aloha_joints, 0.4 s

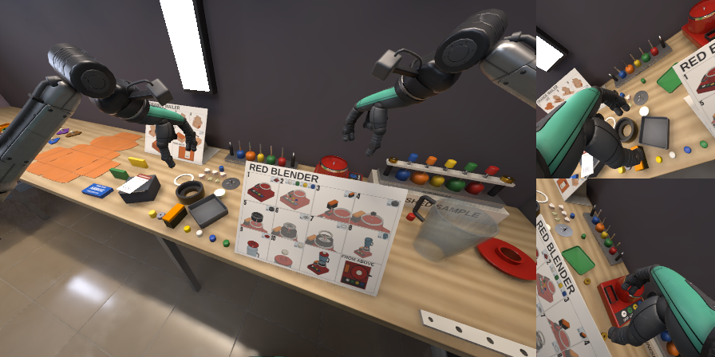R joints 86 61 -58 110 77 -84 31, 498 -218 366, -1 1 -100, 97 26 -1, 63, tips 15 7 125, 24 85 125, 6 85 125, -10 40 66, -22 39 59. L joints 60 51 -31 113 62 -93 27, 501 219 334, 0 0 -100, -97 25 0, 64, tips 15 -7 124, 24 -86 125, 6 -86 126, -10 -40 66, -21 -39 60. Torso joints 323. Base. Head 0 36. Camera 111 -1 570, 78 0 -63, 0 -100 0
[1.040, 0.897, -0.540, 1.970, 1.080, -1.630, 0.463, 0.67, 0.015, -0.007, 0.124, 0.024, -0.086, 0.125, 0.006, -0.086, 0.126, -0.010, -0.040, 0.066, -0.021, -0.039, 0.060, 1.493, 1.073, -1.008, 1.928, 1.337, -1.465, 0.548, 0.65, 0.015, 0.007, 0.125, 0.024, 0.085, 0.125, 0.006, 0.085, 0.125, -0.010, 0.040, 0.066, -0.022, 0.039, 0.059, 0.323, 0.000, 0.000, 0.000, 0.000, 0.629]

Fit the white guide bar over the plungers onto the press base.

[1.037, 0.902, -0.536, 1.973, 1.082, -1.628, 0.463, 0.67, 0.015, -0.007, 0.124, 0.024, -0.086, 0.125, 0.006, -0.086, 0.126, -0.010, -0.040, 0.066, -0.021, -0.040, 0.059, 1.494, 1.071, -1.008, 1.931, 1.336, -1.467, 0.551, 0.65, 0.015, 0.007, 0.125, 0.024, 0.085, 0.125, 0.006, 0.085, 0.125, -0.010, 0.040, 0.066, -0.021, 0.039, 0.059, 0.323, -0.021, -0.023, -0.225, -0.003, 0.626]
